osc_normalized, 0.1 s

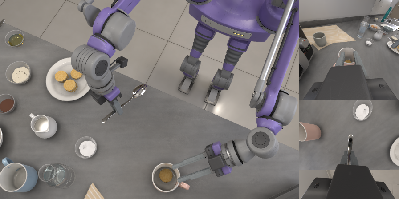R 631 -191 127, 11 22 -97, -29 -93 -24, 9. L 724 57 138, 61 -66 -45, -63 -74 24, 28. Camera 818 24 951, -30 -16 -94, -43 90 -2

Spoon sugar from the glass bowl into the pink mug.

[-0.008, 0.067, 0.025, 0.000, -0.064, 0.202, 1.00, -0.116, -0.127, 0.006, -0.132, 0.094, -0.003, 0.31]
